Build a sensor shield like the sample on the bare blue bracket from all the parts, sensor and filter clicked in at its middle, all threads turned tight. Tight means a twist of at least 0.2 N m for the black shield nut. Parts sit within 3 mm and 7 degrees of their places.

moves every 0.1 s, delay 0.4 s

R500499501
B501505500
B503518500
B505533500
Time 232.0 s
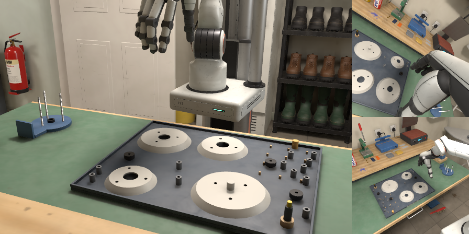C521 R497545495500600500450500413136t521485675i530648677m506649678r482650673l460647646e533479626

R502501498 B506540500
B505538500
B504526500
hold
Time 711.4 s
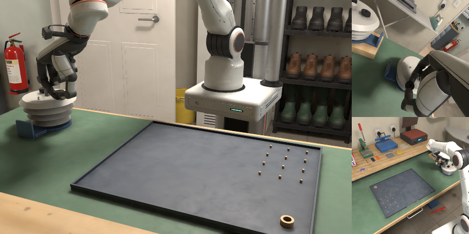C521 R411585501501600500425501567008t525544655i526585657m509563589r486560580l469560572e506494557

hold
R501500500
hold
hold
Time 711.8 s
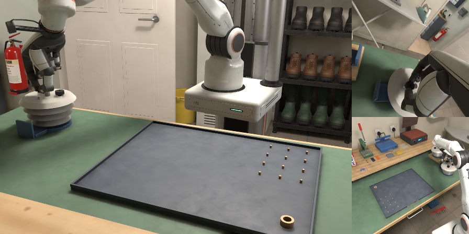C521 R399583508501600500436501577008t525544655i526585657m509563589r486560580l469560572e498500555

hold
R502499500
hold
R502499500
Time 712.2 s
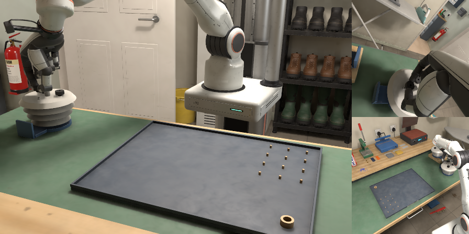C521 R399584508501600500436500577008t525544655i526585657m509563589r486560580l469560572e498500555

hold
hold
hold
R500500501
R500502500
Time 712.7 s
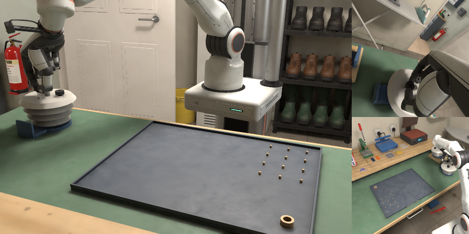C521 R400584507501600500436500577008t525544655i526585657m509563589r486560580l469560572e498500555

R500503500
R500503500501500499500
R500503500
R499504499
R499503499500500500500
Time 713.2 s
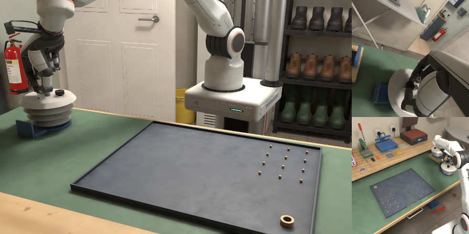C521 R399585507501600500436500577008t525544655i526585657m509563589r486560580l469560572e498500555

R500503500
R501503501
R501503501
R501502501
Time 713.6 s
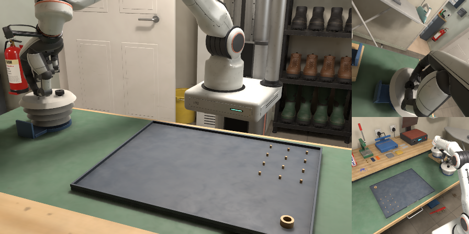C521 R399587507502600501436500577008t525544655i526585657m509563589r486560580l469560572e497502553

R501499501
hold
hold
hold
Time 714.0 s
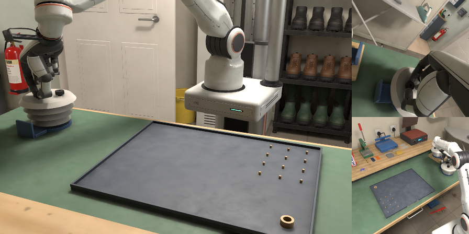C521 R399588507502600501436500577008t525544654i526585656m509563589r486560580l469560572e497502553

hold
Rt500505498i500496499m500501500r500501499
Ri501495498m500500501r500500501l500500501
Rt500499499i500501499m500499502r500499502l500499502
Rt500495500i501505500m500499504r500499503l501499503
Rt497496500i503504500m500499504r500499503
Rt491499500i508501500m500500504r500499503l501500502
R501498500t486503500i512497500m500500503r500499503l500500502
Rt486506500i512494500
Rt493506500i507494500m500500502r500500502l501499502
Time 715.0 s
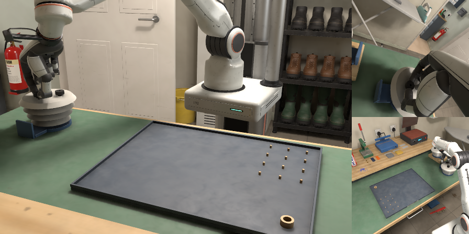C521 R399588507502600502436500577012t525542654i526588656m509562592r486559582l469559574e497502553

Rt500507500i501493499
Rt505508499i496493498m500500502r500500502
Rt505507499i495493498l500500501
Rt505504499i496495498
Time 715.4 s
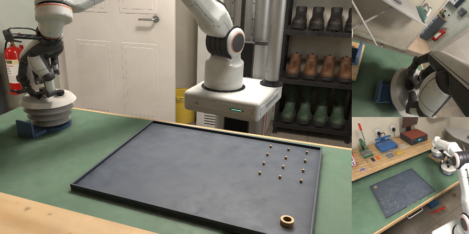C521 R399588507502600501436500577007t509545654i540585657m509562595r486558585l469559577e497502553

Rt506502499i496496498
Rt507502499i495497498
Rt508502498i494497497m500500501r500500501
Rt509502498i493497497
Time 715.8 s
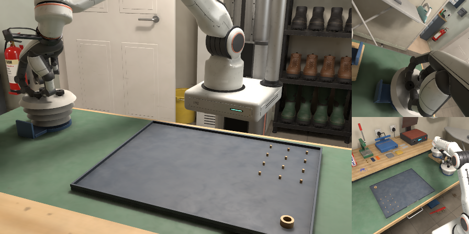C521 R399588507502600501436500577000t511551654i539581657m509562597r486558587l469558578e497502553

Rt509503498i493496497l501500501
Rt509504498i493495497
Rt508504498
Rt506505498i498495498
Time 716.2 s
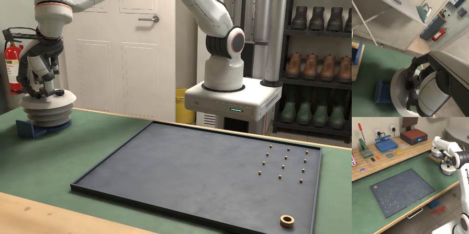C521 R399588507502600501436500577004t516548655i535584657m509562598r486558588l469558579e497502553

Rt503497500i499502500
Rt502495500i499505500
Rt499495500i500504500
Rt493498500i506502500
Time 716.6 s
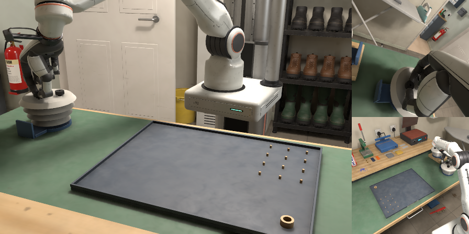C521 R399588507502600501436500577007t525545655i526585657m509562598r486558589l470558580e497502553

Rt487502500i512498500
Rt485505500i515495500
Rt489506500i510493499
Rt496507500i503493499
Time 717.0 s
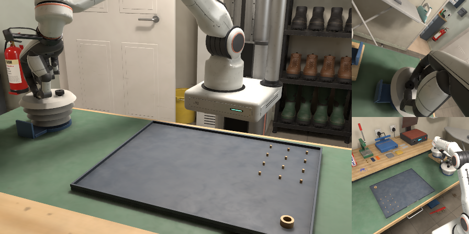C521 R399588507502600501436500577014t526540655i525590657m509562598r486558589l470558580e497502553

Rt502508499i497493498
Rt505508498i495493498
Rt506505499
Rt505503499i496496498
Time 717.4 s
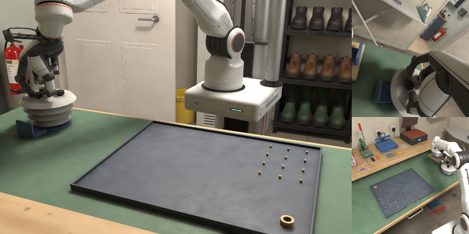C521 R399588507502600501436500577006t510545655i541584657m509562598r486558589l470558580e497502553

Rt506502499i495496498
Rt507502498i494497497
Rt509502498i494497497
Rt509502498i493497497
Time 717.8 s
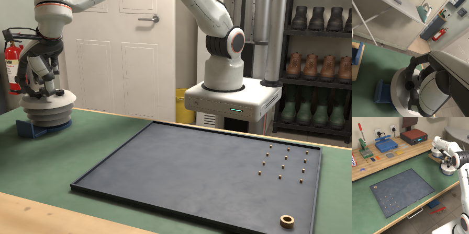C521 R399588507502600501436500577000t512550655i539581657m509562598r486558589l470558580e497502553

Rt510503498i494496498
Rt509504498i495495498
hold
Rt504499500i498501500
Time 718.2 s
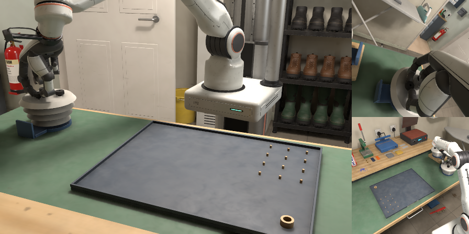C521 R399588507502600501436500577005t517547655i533584657m509562598r486558589l470558580e497502553

Rt502496500i499504500
Rt501496500
Rt496497499i504503499
Rt489500500i509500500
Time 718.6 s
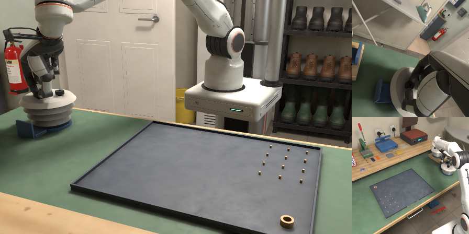C521 R399588507502600501436500577008t525544655i526586657m509562598r486558589l470558580e497502554

Rt485504500i514496500
Rt486506500i513494500
Rt493507500i506493499
Rt500507499i499493498
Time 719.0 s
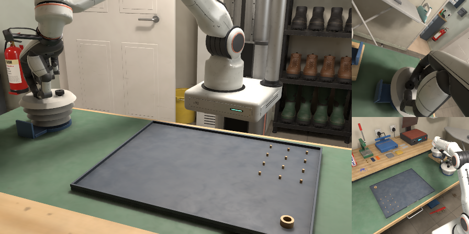C521 R399588507502600501436500577014t524540654i527590657m509562598r486558589l470558580e497502553

Rt505508499i495492498
Rt506506499
Rt505504499i496495498
Rt506503499i496496498
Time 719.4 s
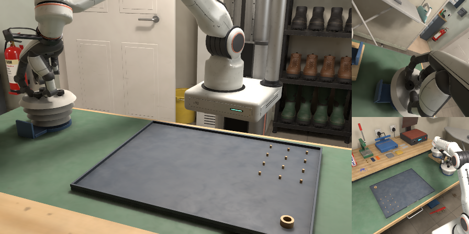C521 R399588507502600501436500577004t509547655i541583656m509562598r486558589l470558580e497502553

R501500501t507502498i495497497
Rt509502498i494497497
Rt510502498i493497497
Rt510503498i493496498
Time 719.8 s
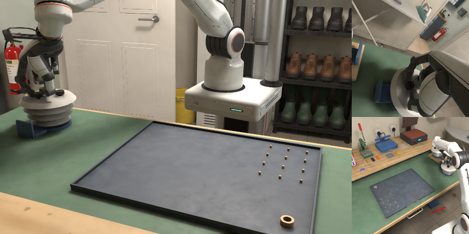C521 R399588507502600501436500577001t512550655i538581657m509562598r486558589l470558580e497502553

Rt510504498i494495498
Ri496495498
Rt504500500i497500500
Rt503498500i499503500
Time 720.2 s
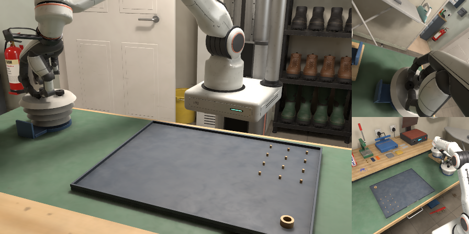C521 R399588507502600501436500577006t518546655i531585657m509562598r486558589l470558580e497502554

Rt502496500i499505500
Rt499496499i501503499
Rt492499500i507501500
Rt486503500i513497500
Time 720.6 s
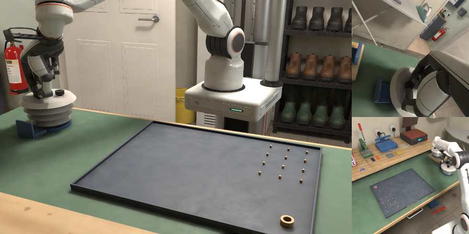C521 R399588507502600501436500577009t525544655i525586657m509562598r486558589l470558580e497502554

Rt485506500i515494500
Rt490506500i509494499
Rt498507500i502493499
Rt503508499i496493498
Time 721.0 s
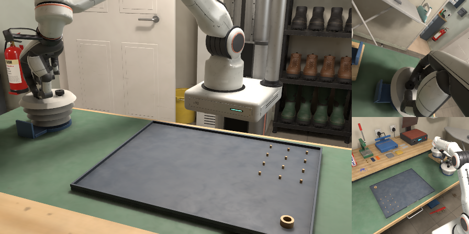C521 R399588507502600501436500577014t521540654i529590657m509562598r486558589l470558580e497502553

Rt506508498i495492498
Rt506504499i496494498
Ri496495498
Rt507503499i495496498
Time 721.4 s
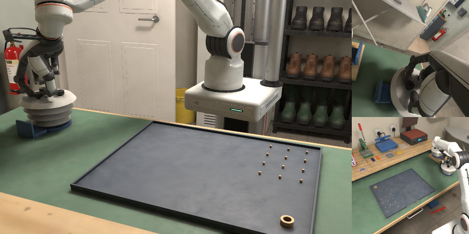C521 R399588507502600501436500577003t510548655i541582656m509562598r486558589l470558580e497502553

Rt508502498i493497497
Rt510502498i493497497
Rt510503498i493496497
Rt510504498i494495498
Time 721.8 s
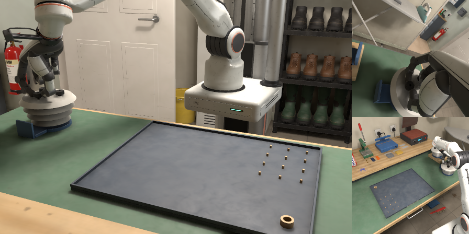C521 R399588507502600501436500577001t512549655i538582657m509562598r486558589l470558580e497502554

Rt508505498i495495498
Rt507505498
Rt504498499i499501499
Rt502496499i499504499
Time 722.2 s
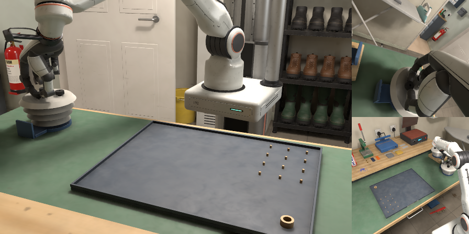C521 R399588507502600501436500577007t520545655i530585657m509562598r486558589l470558580e497502554

Rt500495500
Rt495497500i505502500
Rt488501500i511499500
Rt485505500i515496500
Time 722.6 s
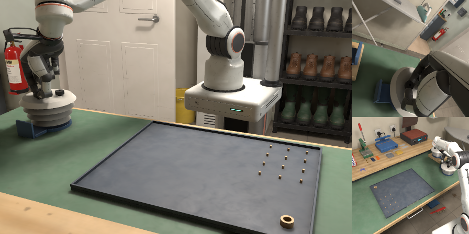C521 R399588507502600501436500577009t526543655i525587657m509562598r486558589l470558580e497502554

Rt487507500i511494500
Rt495507500i505494500
Rt501507499i498493499
Rt505508499i495492498
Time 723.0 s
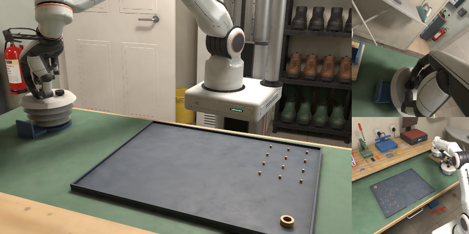C521 R399588507502600501436500577013t518541655i533589657m509562598r486558589l470558580e497502553

Rt505505499
Rt505503499i496495498
Rt506502499i495496498
Rt507502498i494497497
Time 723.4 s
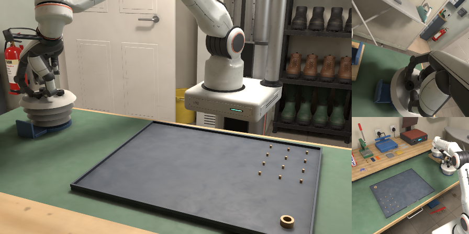C521 R399588507502600501436500577001t511549654i540582657m509562598r486558589l470558580e497502553

Rt508502498i493497497
Rt509503498i494496497
R501499500t509503498i494496497
Rt509504498i495495497
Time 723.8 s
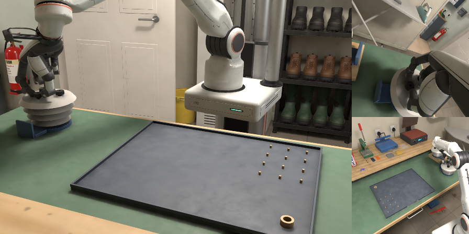C521 R399588507502600501436500577002t514548655i537582657m509562598r486558589l470558580e497502553

hold
Rt504499500i498500500
Rt502496500i499503500
Rt502495500i499505500
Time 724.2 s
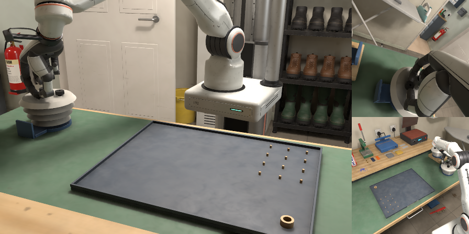C521 R399588507502600501436500577007t522545655i528585657m509562598r486558589l470558580e497502553

Rt497496500i502503499
Rt491499500i509501500
Rt485504500i514496500
Rt485506500i514494500
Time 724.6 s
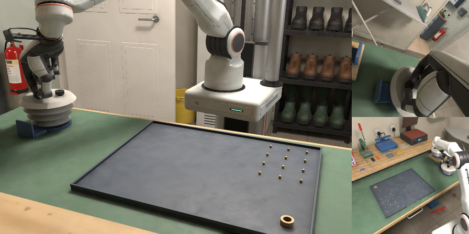C521 R399588507502600501436500577011t526543655i525587657m509562598r486558589l470558580e497502553

Rt491507499i507493499
Rt499507500i500493499
Rt505508499i496493498
Rt505507499i495493498
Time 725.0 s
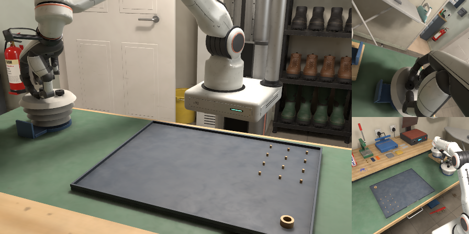C521 R399588507502600501436500577011t515542655i537588657m509562598r486558589l470558580e497502553

Rt505504499i496495498
Rt506502499i496496498
Rt507502499i495497498
Rt508502498i494497497
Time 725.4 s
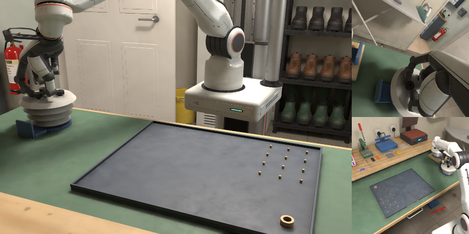C521 R399588507502600501436500577000t511550654i539581656m509562598r486558589l470558580e497502553

Rt509502498i493497497
Rt509503498i493496497
Rt509504498i494496498
Rt508505498i496495498
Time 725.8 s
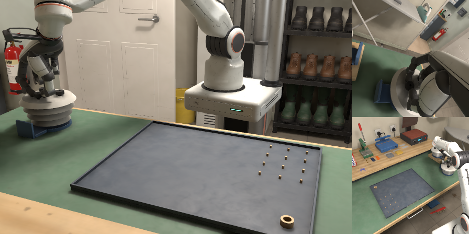C521 R399588507502600501436500577002t514548655i536582657m509562598r486558589l470558580e497502553

Rt507505498
Rt503498500i498502500
Rt502495500i499505500
Rt499496499i500504499
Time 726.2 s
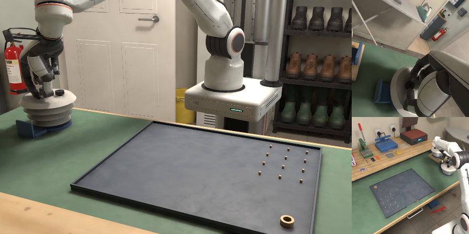C521 R399588507502600501436500577007t522545655i527585657m509562598r486558589l470558580e497502553

Rt493498499i506502499
Rt487502500i512498500
Rt485505500i515495500
Rt489506500i510494500
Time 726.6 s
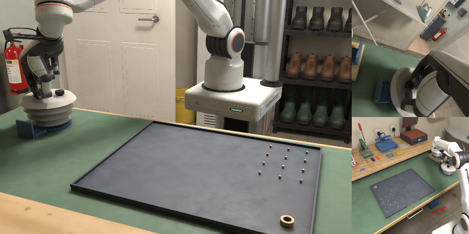C521 R399588507502600501436500577012t526542655i525589657m509562598r486558589l470558580e497502553

Rt496507500i503493499
Rt502508499i497493498
Rt505508499i495492498
Rt506505499i496495498
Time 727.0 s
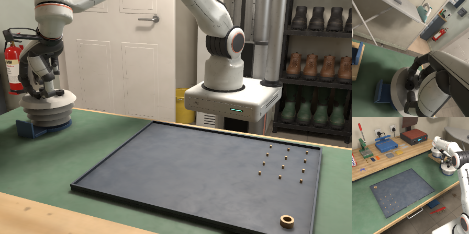C521 R399588507502600501436500577009t512544654i539586657m509562598r486558589l470558580e497502553

Rt505503499i496496498
Rt506502499i495497498
Rt507502499i494497498
Rt509502498i494497497
